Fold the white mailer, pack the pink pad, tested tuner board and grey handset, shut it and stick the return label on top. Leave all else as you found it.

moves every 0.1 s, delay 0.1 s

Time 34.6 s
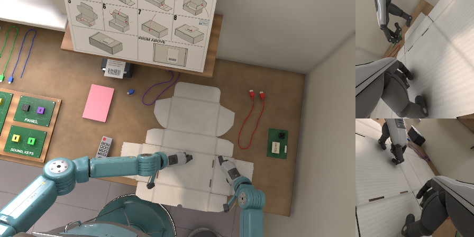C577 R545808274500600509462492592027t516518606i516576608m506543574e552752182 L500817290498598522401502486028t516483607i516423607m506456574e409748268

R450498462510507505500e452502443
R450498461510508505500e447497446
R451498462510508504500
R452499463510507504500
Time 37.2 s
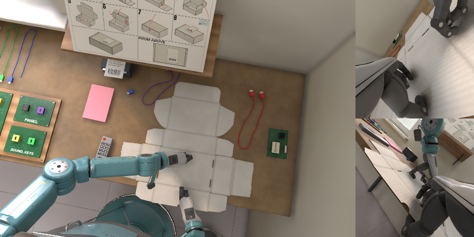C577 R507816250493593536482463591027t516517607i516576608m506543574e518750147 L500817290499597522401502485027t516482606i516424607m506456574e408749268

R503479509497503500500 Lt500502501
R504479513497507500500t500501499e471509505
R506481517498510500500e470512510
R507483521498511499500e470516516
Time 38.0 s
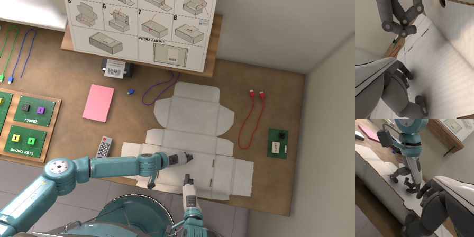C577 R511803261501596529502471596028t517517606i516576608m506543574e496760155 L500817290499597522401502485028t516482607i516422608m506456574e409748268

R510504528496510500500e496518533 Li499495502
R508507526497505500500e510515527 Lt500498500i500503500m500500499
R507510522497501500500e520512521 Lt501496499i501507499m500500497
R506512519498500500500e523509516 L497511499t501494499i501509498
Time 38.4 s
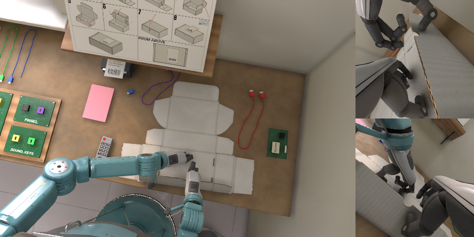C577 R515804271504597523516477596027t517518606i516576608m506543574e494767168 L500817290499597522401502485029t516482606i516421607m506456574e409748268

R504510513498500500500e519505511 Li501507499m500500497
R502506507t498500500e510502505 Li500504501m500500497
R500501500t499500500e507499497 Lt502499501i500500502m500500497
R498496493502500500500e509495487 Lt502500501i500499502m500500497
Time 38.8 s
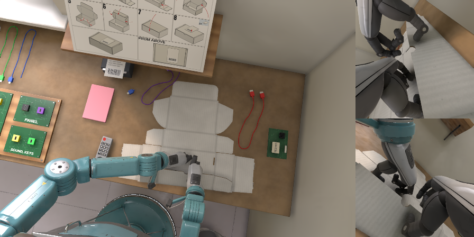C577 R516807276504598520516480597026t516518606i516576608m506543574e501769173 L500817290497597522401501485022t515479605i517428605m506456570e409748268

R496492484503498500500e516489475 Lt501501501i499498502m500500497
R492490476504496500500t500499500e524482465 Lt501502501m500500499
R490493471505493500500e529475461 Li499497502m500500501
R489497470505488500500t501499500 Lm500500503
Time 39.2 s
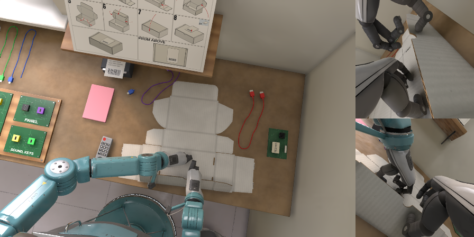C577 R515803270504597524514476596026t515518606i516576608m506543574e507765164 L500817290497598522401500486022t515479605i517428605m506456566e409748268

R491500476504489500500 Lt501502501m500500503
R495501488502494500500 Lm500500503
hold
Lt501503501m500500502
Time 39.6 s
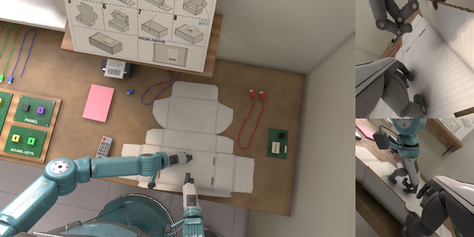C577 R511802260501596530501470595027t516518606i516576608m506543574e516756152 L500817290497598522401500486022t515479605i517428605m506456570e409748268

Li499496502
R501501501e510499502
Re525495503 Lm500500501
Re536491504
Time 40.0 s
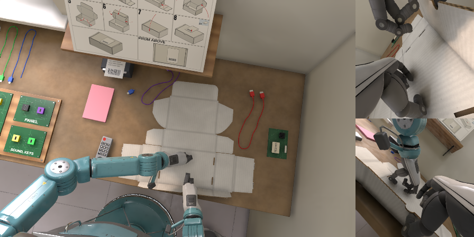C577 R511802261501596529501471596027t516518606i516576608m506543574e518755152 L500817290497598522401500486022t514479605i517428605m506456572e409748268

Re538490508
Re538489511
Re538488513
Re537487516
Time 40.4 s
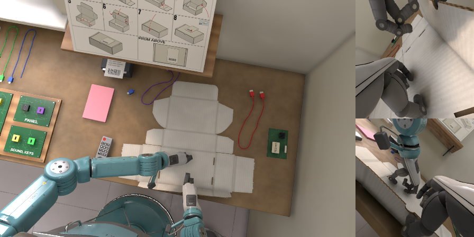C577 R511802261501596530501470596027t516518606i516576608m506543574e533751155 L500817290497598522401500486022t514479605i517428605m506456572e409748268

Re536487519
R501500500e536485521
R509497496500496498500e535477515
R519492492501490496500
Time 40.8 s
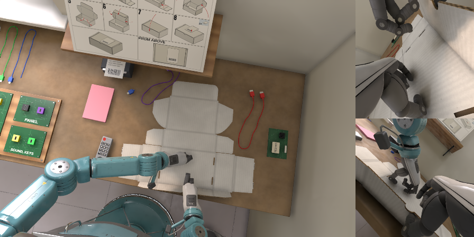C577 R511802260501595530500470595027t516518606i516576608m506543574e548746163 L500817290497598522401500486022t514479605i517428605m506456572e409748268

R532491485502482492500
R540491479504475488500e532437494
R544494476505470485500e517444486
R546498473505466483500
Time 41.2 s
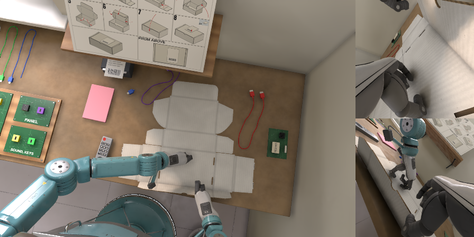C577 R525798254505594535469468589027t516518606i516576608m506543574e562725163 L500817290497598522401500486022t514479606i517428605m506456572e409748268

R550505471505465481500e477494466
R550517471504465481500e472518473
R545528476503467483500e483529494
R533534491503475488500
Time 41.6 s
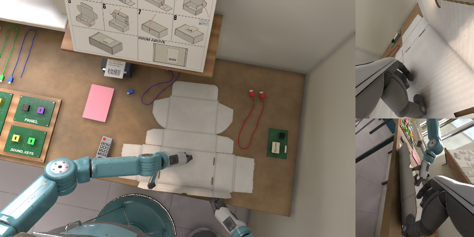C577 R546802242509589545422478559027t516518606i516576608m506543574e556720152 L500817290497597522401500486022t514479605i517428605m506456572e409748268

R521534506502484493500
R510527513501492496500
R505518515
R503508517497500500500
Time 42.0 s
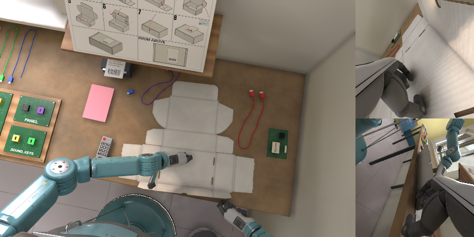C577 R554814244507587550410485540027t516518606i516576608m506543574e556732159 L500817290497598522401500486022t514479606i517428605m506456572e409748268

R506500521494501501500
R512498524493501501500
R515498526494500501500
R513499524493498500500
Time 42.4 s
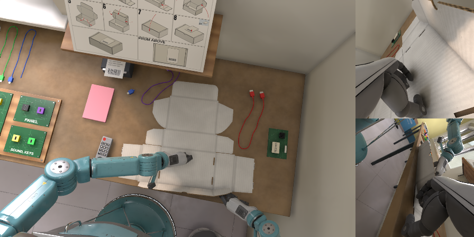C577 R557815252507590543410487542027t516518606i516576608m506543574e562732168 L500817290497597522401500486022t514479606i517428605m506456572e409748268

R507499522491497500500
R500499519489496500500
R494499517488496500500
R490499515487496500500
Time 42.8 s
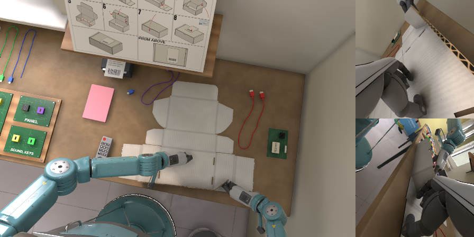C577 R559814261505595531408492539027t516518606i516576608m506543574e568730181 L500817290497597522401500486022t514479606i517428605m506456572e409748268

R487498514486496501500
R483497513484495501500
R479497512483495501500
R474496509484496501500
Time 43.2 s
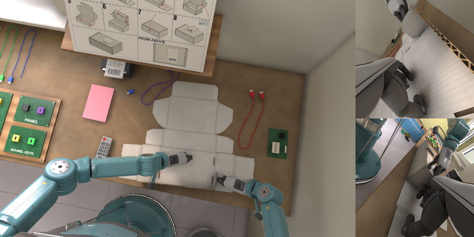C577 R552813265503599510406499533027t516518606i516576608m506543574e570730193 L500817290497597522401500486022t514479606i517428605m506456572e409748268

R471497504486496502500
R470500498488494502500
R470503493490493502500
R470504491492494502500
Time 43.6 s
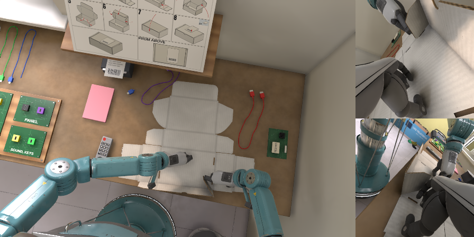C577 R540813265501600491403503525027t516518606i516576608m506543574e568735202 L500817290497598522401500486022t514479606i517428605m506456572e409748268

R472505490495496502500
R479505491498497501500
R487505491499497500500
hold
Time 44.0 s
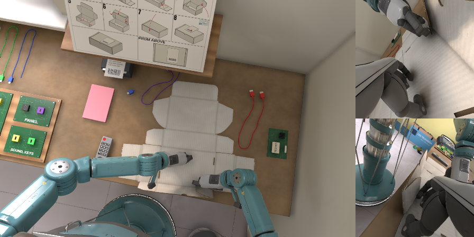C577 R530814260500599484402503519027t516518606i516576608m506543574e566738203 L500817290497598522401500486022t514479605i517428605m506456572e409748268

R502500500500500501500
R518497508502503500500
R533494515504506499500i500501500
R536494516507507498500
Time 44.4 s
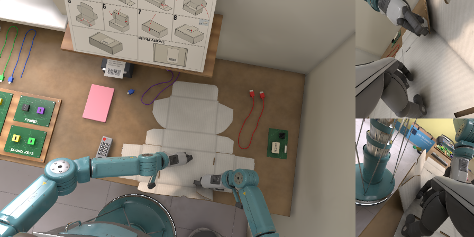C577 R534814262500599486402503521027t516518606i516576608m506544574e566738203 L500817290497598522401500486023t514479606i517428605m506456572e409748268

R532497512509507498500
R531501505511506498500
R531502499513506498500
R531498491514507499500
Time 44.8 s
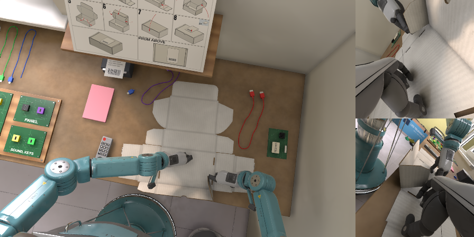C577 R548813266502600500405502531027t516518606i516577607m506544574e569734200 L500817290497598522401500486023t514479606i517428605m506456572e409748268

R527494488512507499500e508478474
R516495492507505499500
hold
hold
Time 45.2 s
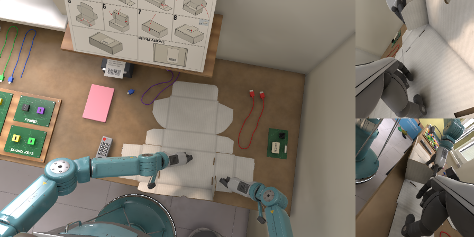C577 R557811263504599514408498539027t516518606i516577607m506544574e572726191 L500817290497598522401500486023t514479606i517428605m506456572e409748268

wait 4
R500501500
hold
hold
R500500502
R500500511500501501500
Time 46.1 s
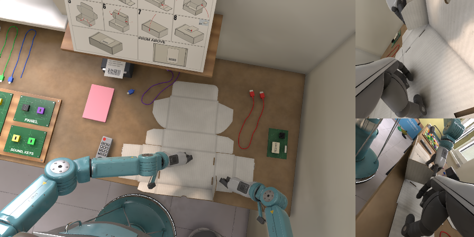C577 R556811263504599514408498539027t516518606i516577607m506544574e572726191 L500817290497598522401500486023t514479606i517428605m506456572e409748268

R500500524500502502500
R500500542501504502500
R499499558502506503500
R498499566502507504500
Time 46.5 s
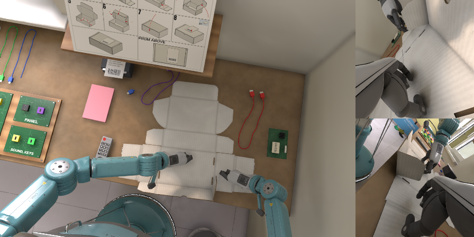C577 R556811273502599514409496541027t516518606i516577607m506544574e570733197 L500817290497597522401500486023t514479606i517428605m506456572e409748268

R498501565502507504500
R499506553502505503500
R499512538501503501500
R500515520501502500500
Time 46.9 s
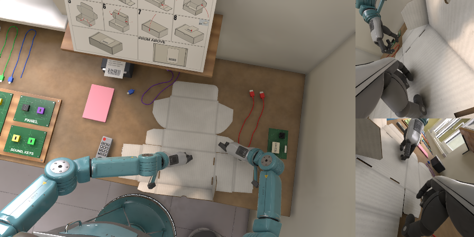C577 R555811298497599517414489549027t516518606i516577607m506544574e561743218 L500817290497598522401500486023t514479606i517428605m506456572e409748268

R499514507
R500511501
R499507501
R496504501
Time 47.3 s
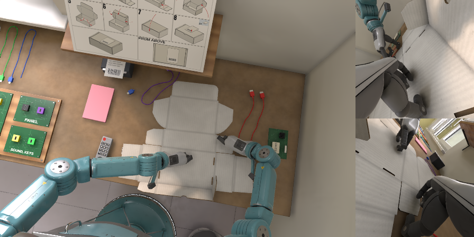C577 R554817303497598517414489550027t516518606i516577607m506544574e556745225 L500817290497597522401500486023t514479606i517428605m506456572e409748268

R494503501
R494503501
R495503501t501500500
R495503500
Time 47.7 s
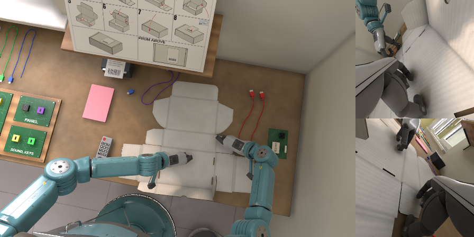C577 R553817304498598518414489551028t515517606i516577607m506544574e556746224 L500817290497597522401500486023t514479606i517428605m506456572e409748268

hold
Rt502501500
hold
R496503501
R497502501t503502499
R498500500
R497496500502500503500t503502499
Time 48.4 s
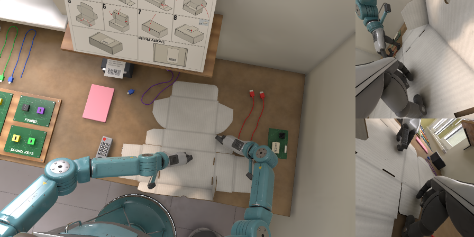C577 R553817304498598518414490550028t515516607i516577607m506544574e556746224 L500817290497598522401500486023t514480606i517428605m506456572e409748268

R496491500504500504500
R494486500506501506500t503502499
R492482501506501507500
R489480501506501506500
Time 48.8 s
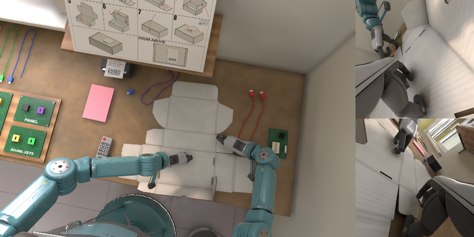C577 R553813304494597523415483550028t515517607i516577607m506544574e557745221 L500817290497598522401500486023t514480606i517428605m506456572e409748268

R486481502505500505500
R482484502503500503500t503503498
R479486502503501501500
R476490502503501501500t503502499
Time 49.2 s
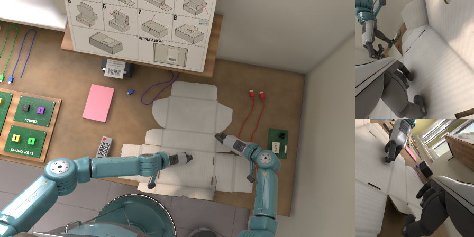C577 R549804305489595529416475549027t516518606i516577607m506544574e560744216 L500817290497597522401500486024t514481606i517428605m506456572e409748268

R475495502503501501500
R475502503502501500500e496507494
R475508503501500498500t502498501
R474515503500500496500
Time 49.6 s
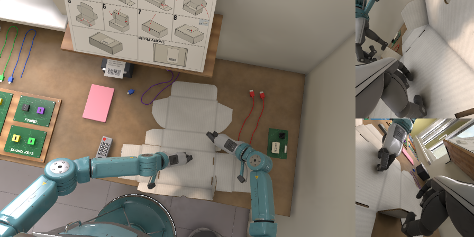C577 R540799306490594534417474549024t518521605i516577607m506544574e561744212 L500817290497597522401500486024t514480606i517427605m506456572e409748268

R476520503499501494500t500494502
R478517504500501494500t499495502
R479513503500500493500t499497501
R481515502500500492500t499498500
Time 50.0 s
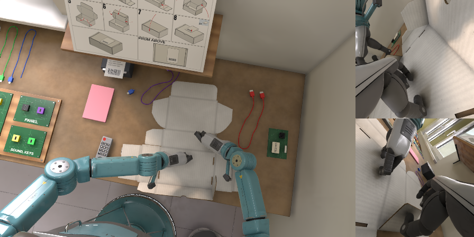C577 R530805307498594533416481550027t518517607i516577607m506544574e559746213 L500817290497598522401500486024t514480606i517427605m506456572e409748268

R484517502500501492500t499499500
R488518502500501494500
R491517502500500495500t499500500
R494514501
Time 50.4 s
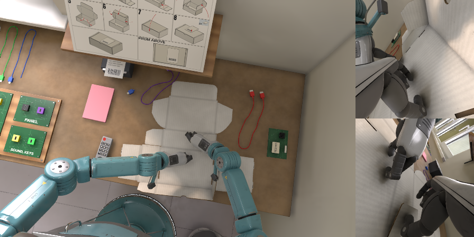C577 R523811308509594533414490551029t517516607i516577607m506544574e556749215 L500817290497598522401500486024t514480606i517427605m506456572e409748268

R497509501500500499500t500501500
R499507500
R499505500
R500497500t501501499
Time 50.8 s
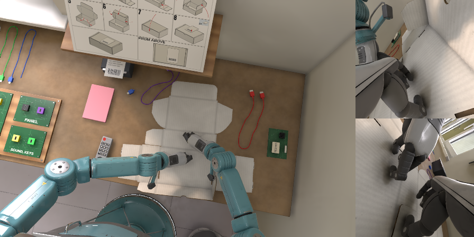C577 R522814308512594533414493551028t516516607i516577607m506544574e555750216 L500817290497597522401500486024t514480606i517427605m506456572e409748268

R503487499
R510470497
R517460494499500501500
R530464487498500502500
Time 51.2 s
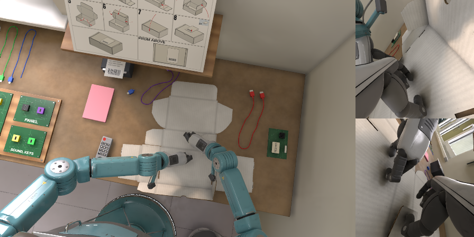C577 R523808307512594533414493551027t517518606i516577607m506544574e558747215 L500817290497598522401500486024t514480606i517427605m506456572e409748268

R543475480496500503500
R555488472495499504500
R560499469495499505500
R559510467496499505500
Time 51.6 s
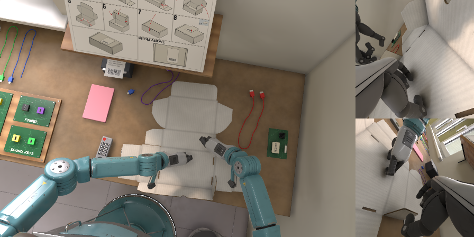C577 R540797298508596528414492551027t517518606i516577607m506544574e567736207 L500817290497598522401500486024t514480606i517427605m506456572e409748268

R555519466496500504500
R550525465496500503500
R545528467496500503500
R535530474
